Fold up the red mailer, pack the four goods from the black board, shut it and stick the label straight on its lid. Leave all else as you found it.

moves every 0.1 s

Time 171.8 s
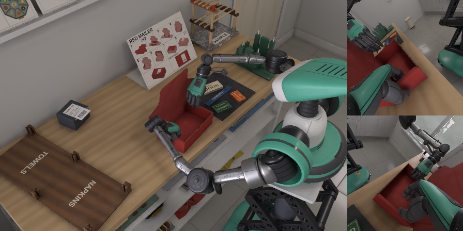C546 R536800572502600505454506411026t515526624i521567625m504568625r487568622l472570610e626753594 L504817525499600499432499427011t515464623i522438625m504439624r488440621l473431609e531778442

R510501524501493499500e501496501 L504460499498500501500t500509501r500492501l500496500
R507501519501494499500 L500463496497501502500i499496500l500499501
R503500510 L493470489497501502500m500498501l499503501
R501501502 L491480488498501502500r499499500
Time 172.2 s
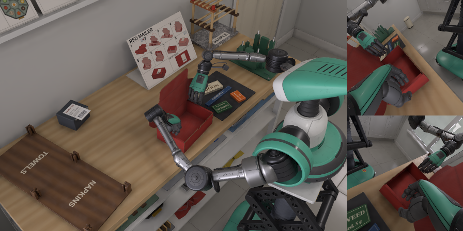C546 R538800578503600506460507409026t515526624i521567625m504568625r487568622l472570610e626752594 L503803522496600496431494428025t515473624i521432625m504433625r488433622l472429609e529773441

L495490493l500502500
L499498498499500500500t500501501
hold
hold
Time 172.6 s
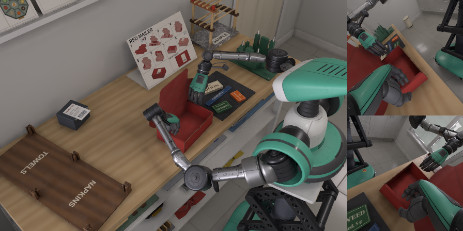C546 R538800578503600506460507409026t515526624i521567625m504568625r487568622l472570610e626752594 L502802521495600495431493428026t515474625i521432625m504433625r487433621l473430609e528772441

R508507496500503500500 L500505498500503500500
R515514493500505500500 L499510496500505500500
R513516494500504500500 L499514497500504500500e500501499
R506514498 L500514499
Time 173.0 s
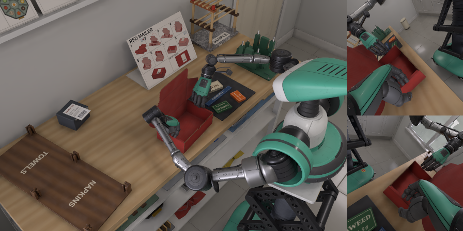C546 R543805576503600507455507411026t515526624i521567625m504568625r487568622l472570610e631754596 L502805520495600496427493432025t515474625i521434625m504433625r487433621l473430609e528772441

R501511500 L499514499
R500510501 L499516499
R500510501i500501501 Li500496501m500497502
R500510502 L498515499i500495502
Ri500503502m500501501 L498515498497500500500i500493502m500495503
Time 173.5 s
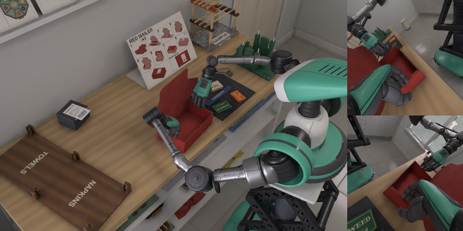C546 R543805575502600505455506411024t515527624i521565624m504566625r487568622l472570610e632755595 L502806521495600498427495432023t515474625i521437624m504436623r487433621l473430609e528772441

Ri500504502 Lm500495504
Rm500502501 L498513498i501491503m500494504
Ri500505502 L498505499
Ri501506502 L498497499497499500500i501490502m500493504
L499496501498493499500i501491501
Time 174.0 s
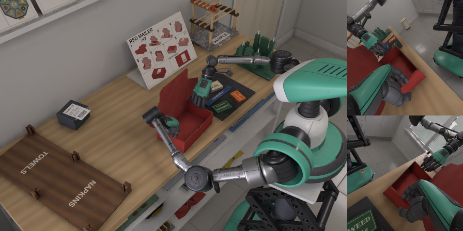C546 R542805575502600505455505411024t515527624i521564625m504566625r487568622l472570610e632755596 L502805520495600496428494431026t515474625i521433626m504432626r487433621l473430609e528772441

Ri500507502 L500498503500488499500
Ri500508502 L500504503501491499500
Ri500509502m500499500 L500511502i500502500
L499516501i499505499m500499500
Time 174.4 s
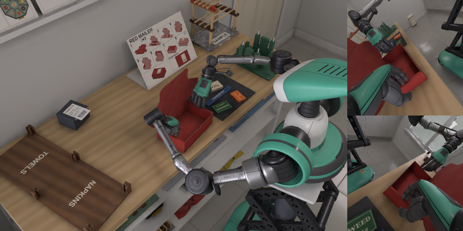C546 R543805575502600505455506411025t515527624i521565625m504568626r487568622l472570610e632755596 L502805521497600497436496424030t515474625i522427626m504432626r487433621l473430609e529774438

Ri500509502 L498520500i499506499
L497520499
Ri501509502m500499499 L496518498497499500500i500504500m499494505
R499511501501500498500m500498499 Li500504499m499494505
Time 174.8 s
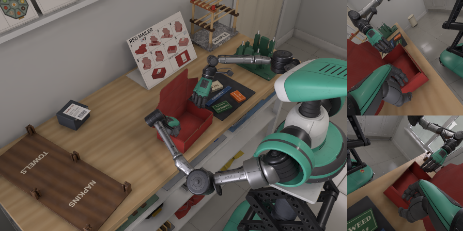C546 R543805576502600505455505411026t515527624i520566625m504569626r487568622l472570610e632755596 L503806522497600499436497423025t515474625i521431626m504436621r487433621l473430609e529775438

Lm499493506
R499510502i501509502 L495515496i500504499m499492506
R499505502i501510502m500497499 L495507497m499491507
R499498501 L495498497i500504500m499490508
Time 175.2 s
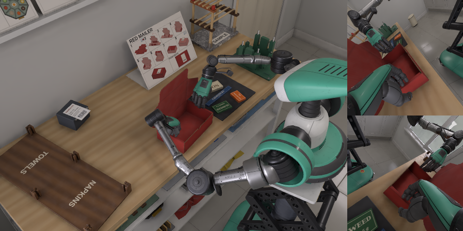C546 R543805576502600505455506411027t515527624i521567626m504569626r487568622l472570610e632755596 L503806522497600498436497423025t515474625i521431625m504436623r487433621l473430609e529775438

R499489501i502509501 L496488497m499488508
R499483500i501504500m500499500 L497482498
R500485500i500495499m500501500 L499485499i500501500m500496501
Ri499493499 Li500498500m501504497
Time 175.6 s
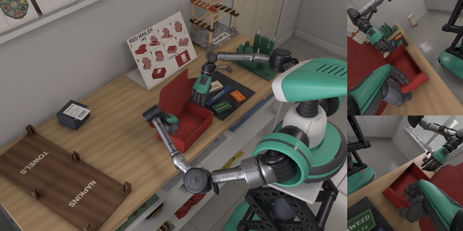C546 R542800576503600506455507411029t515527624i522574626m504566625r487568622l472570610e632753596 L502801521497600496436495423029t515474625i521435625m503425630r487433621l473430609e528772439

Ri499493499 L501499500m501506496
Li500498500m500506496
R499501500
Lm500502499
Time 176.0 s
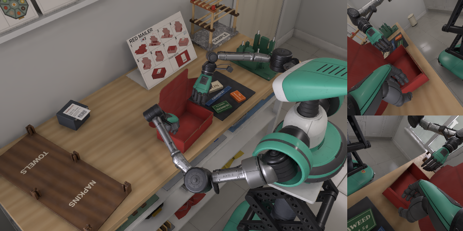C546 R543800576503600506455507411026t515527624i521567626m504567625r487568622l472570610e632753596 L502800521497600496436495423026t515474625i521433625m504432625r487433621l473430609e528772439

L501499500
L502499499
hold
hold
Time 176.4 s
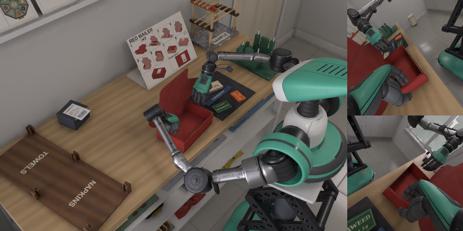C546 R543800576503600506455507411026t515527624i521567626m504567625r487568622l472570610e632753596 L502800521497600496436495423026t515474625i521433625m504433625r487433621l473430609e528772438

hold
Rt500499500i500502500
Rt500491502i501511502m500507502r500495497l501499499
Rt500477502i502525502m501519503r501481485l503487495
Rt501469500i502530500m502528502r502471463l506474480
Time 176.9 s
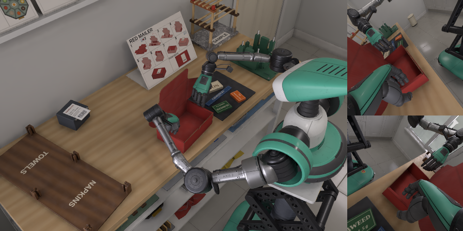C546 R543800576503600506455507411054t515513626i522585628m504579627r488555613l474562607e632753596 L502800521497600496436495423026t515474625i521433625m504433625r487433621l473430609e528772438

Rt501471497i502527497m502528500r502478454l506472463
Rt500481496m502522497r501491461l503483458
Rt500490498r501499483l501494473
hold
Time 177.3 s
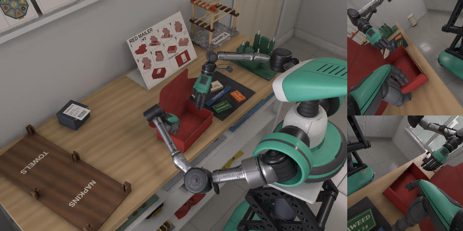C546 R543800576503600506455507411096t515488623i524605624m507605625r490539569l479538564e632753596 L502800521497600496436495423026t515474625i521433625m504433625r487433621l473430609e528772438

Rm500502500r500500498l501500498
Rr500500498l501500498 Li500499500
Rr500501497l500501497 Lt500506501i500492502m500496501r500502499
Lt499518501i501480502m500485502r501515490l502508497
Lt500530500i502468500m501473502r502528470l505524485
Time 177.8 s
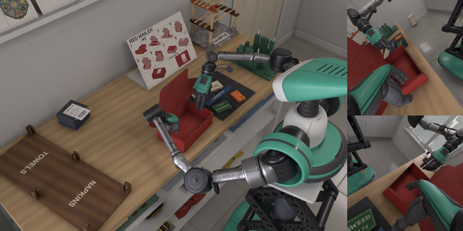C546 R543800576503600506455507411096t515488623i524605624m507606625r490540567l479539560e632753596 L502800521497600496436495423047t515484626i521420628m504424627r488442616l474435608e528772438

Lt500530498i503470497m502469500r503526457l507531466
Lt501523497m502475498r502511460l504521458
Li501492498r500500477l502508469
Lr500497490l500500483
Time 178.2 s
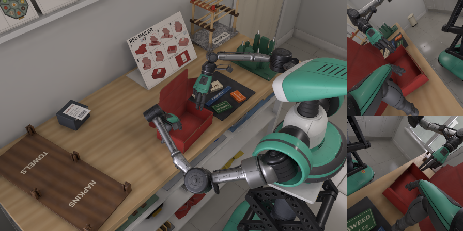C546 R543800576503600506455507411096t515488623i524605624m507606625r490540567l479539560e632753596 L502800521497600496436495423096t515512623i524394624m506395626r490460571l479462565e528772438

Lr500499496l500499494
Lr500500497
Lr500500498
Ll500500499
R501500500500501500500t500506502i500496501m500498500 Lt500498501i500504502m500501500r500501499
R505499504500506500500t500510502i500491501m500493500 L499496498500494500500t500493501i500510501m500507500
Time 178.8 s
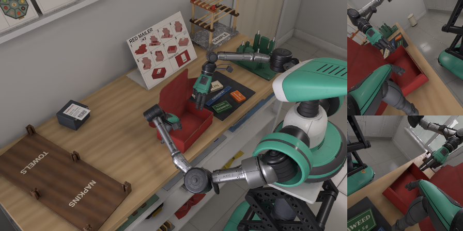C546 R543800576503600506455507411096t515489623i524605625m507606625r490540567l479539560e632753596 L502800521497600496436495423096t515512623i524395624m506394625r490459567l478461560e528772438

R511499509500514501500t500509501i500488501m500488500e522495508 L498491496501486500500t500489501i500511501m500512500
R515498513500518501500t500505500i500495500m500488500 L497489493501482500500t499488501i500510500m500512500r500500499
R516498513500519501500t500503500i500496500m500495500 L498488493501481500500t499487500i500510499m500512500e500499479
R515498513500519501500t500504500m500497500 L498488493501481500500t500488500i500511500m500512500
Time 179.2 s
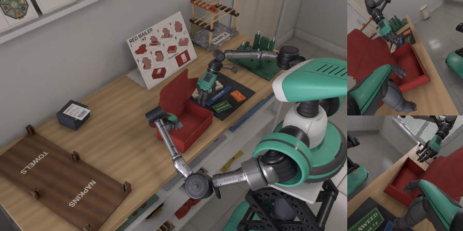C546 R548800581504600506436507424081t515498625i524594626m507594625r490540567l479539560e642751599 L501796518497600496455496411075t515498625i524409626m506408625r490460566l478461560e528773432

R515499513500520501500t500505501i500497500r500501499l500500499 L497489493501481500500t500488500i500511500m500512500
R515499513500520501500t500499500i500500499m500499500 L497489493501480500500t500488500i500512500m500512500
R515499513500519501500t500501500i500499500m500499500 L497489493501480500500t500489500i500512500m500512500
R515499513500519501500t500509500i500496500m500495499r500500498l500500498 L497488493501481500500t500490500i500512500m500512500
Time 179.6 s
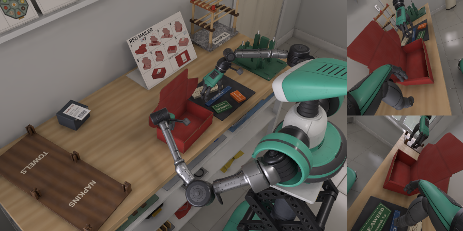C546 R554799586504600505417506445078t515500625i524592625m507593625r490541566l479539559e654750600 L500792516498600497483497402046t515484624i524424625m506423626r490460566l478461560e528772424

R515499514500519501500t500501499i500500501m500499500r500499500l501500500 L497488493501481500500t500491500i500505500m500505500
R515498514500519501500i500501500m500501500r500500501l500500501 L498489493501481499500t500498500i500504500m500505500
R514498514500519501500 L498489493501481499500t500497500i500502500
R512499515500519501500t500498500 L497488493501481500500t500498499i500503499m500503499
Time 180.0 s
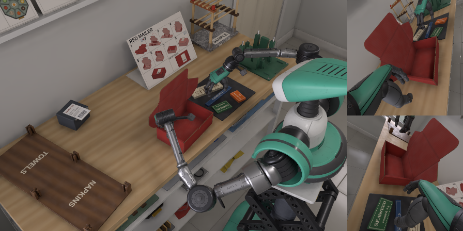C546 R560799592504600503405504470075t515502624i524592626m507592625r490540566l479539560e665748600 L499787513500600498510498401032t515477625i524431626m506430626r490460566l478461560e529771419

R511500516500519501500 L497489493501481500500t500499500i500501500m500501500
R509500517500519501500 L497489494501481500500t500498500i500502500m500502500
R506501518500519500500 L497489493500481500500t501493499i500504500m500504499r500500498l501499498
R503501519500519500500 L498488493500481500500t500499500i500499500m501500500r500499500l501500500
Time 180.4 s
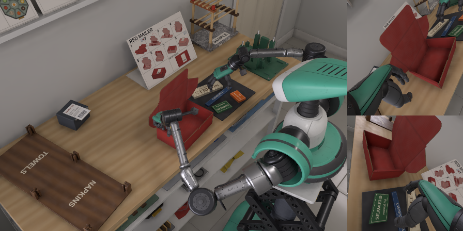C546 R564799599503600502400503498076t515501624i524592625m507592625r490541566l478539560e671747599 L498782510500600499538499407026t515474624i524433625m506433625r490460566l479461559e529770415

R499502519500519501500 L498489494501481500500i500498500r500500501
R496502519500519501500 L498492496501487500500r500500501l500500501
R493502518500519501500e494499501 Lm500499500
R491502517500520501500e490498502
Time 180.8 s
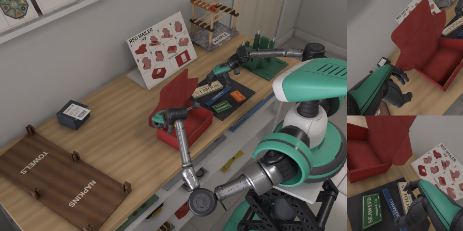C546 R563800607503600501403502526076t515501624i524592625m507592625r490541566l478539560e670748599 L497779508500600501554501416028t515475624i524432625m507432625r490460566l479461560e529769414

R489503517501520501500
R489504516501519501500
R488502515500519501500
R488502514500519501500
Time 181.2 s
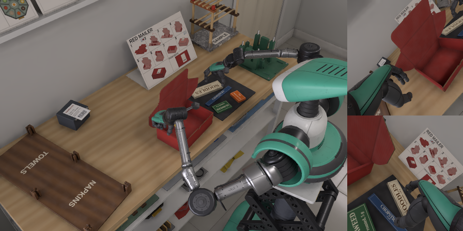C546 R558801614502600500414501552076t515501624i524592625m507593625r490541566l478539560e664748600 L497779508500600500554500416028t515475624i524432625m507432625r490460566l479461560e529769414

R488503515501519501500
R488503515501519501500
R488503515500519500500
R489502512500520500500
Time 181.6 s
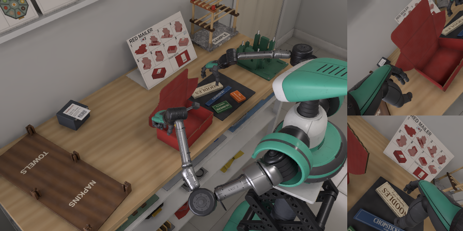C546 R553803620501600500432501573076t515501624i524592625m507593625r490541566l478539560e655750600 L497779508500600500554500416028t515475624i524432625m507432625r490460566l479461560e529769414

R492502509501519501500
R496501505501513501500
hold
hold
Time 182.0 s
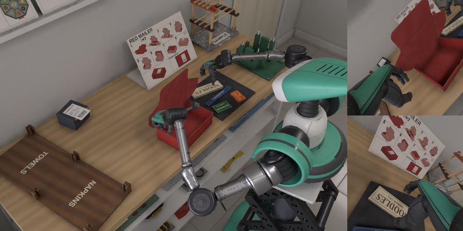C546 R550803623500600500447500585076t515501624i524592625m507593625r490541566l478539560e650751600 L497779508500600500554500416028t515475624i524432625m507432625r490460566l479461560e529769414

hold
hold
R501520505500502500500
R503539510500503500500e497510498
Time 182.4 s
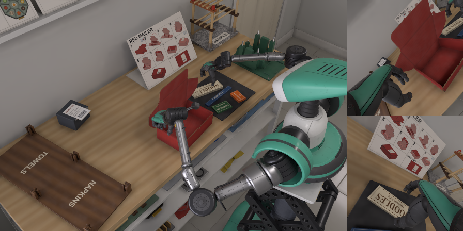C546 R551809624500600500449500586076t515501624i524592625m507593625r490541566l478539560e650752600 L497779508500600501554500416028t515475624i524432625m507432625r490460566l479461560e529769414

R503545509500503500500e496511498
R502536506500503500500
R501528502500502500500
R500519500
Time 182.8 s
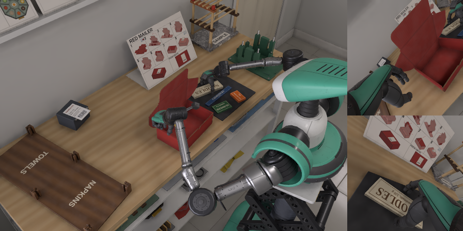C546 R551823626500600500451500587076t515501624i524592625m507593625r490541566l478539560e648757599 L497779508500600500554500416028t515475624i524432625m507432625r490460566l479461560e529769414

R501510499
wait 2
Rt500502500i500498500m500497500
Rt500505500i500495500m500495500 L500500500
hold
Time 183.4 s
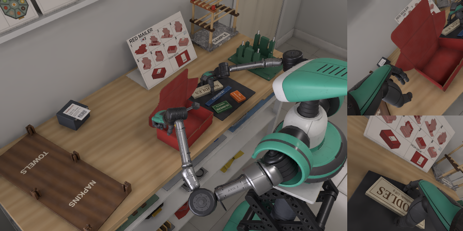C546 R551824626500600500452500587075t515502624i524590625m506593625r490541566l478539560e648757599 L497779508500600500554500416028t515475624i524432625m507432625r490460566l479461560e529769414

Ri500495500
Rt500506500i500495500m500495500
Ri500495500m500495500
Rt500506500i500495500m500495500
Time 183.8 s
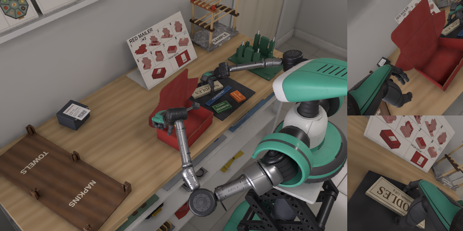C546 R551824626500600500451500587068t515504624i524586625m506588625r490541566l478539560e648757599 L497779508500600501554500416028t515475624i524431625m507432625r490460566l479461560e529769414

Rt500506500i500495500m500495500
Rt500506500i500495500m500495500
Rt500506500i500495500m500495500
Rt500506500i500495500m500495500
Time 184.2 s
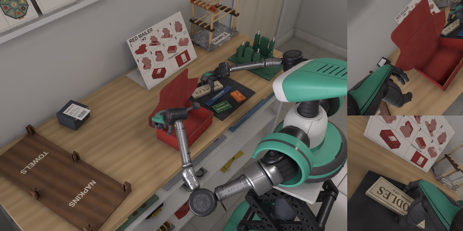C546 R551824626500600500452500587062t515506624i524583625m506583625r490541566l478539560e648757599 L497779508500600501554500416028t515475624i524431625m507432625r490460566l479461560e529769414

Rt500506500i500495500m500495500
Rt500506500i500495500m500496500
Rt500506500i500495500m500501500
Rt500506500
Rt500501500i500495500
hold
Ri499495500
Ri499495500
